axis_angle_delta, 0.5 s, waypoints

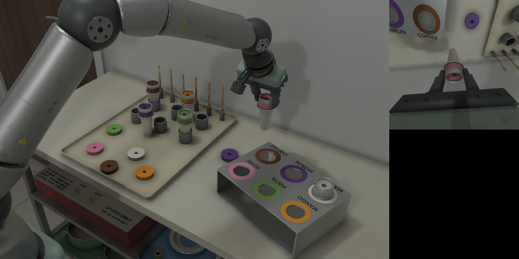R 689 -240 191, 43 0 -91, 0 100 0, 41. Base. Camera -154 -628 735, 66 49 -57, 58 -81 -2

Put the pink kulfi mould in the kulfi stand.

position: -17.0 -3.0 -0.1; rotation: -0.05 0.60 0.80 0.1; gripper: 3.1
base: 0.0 0.0 0.0
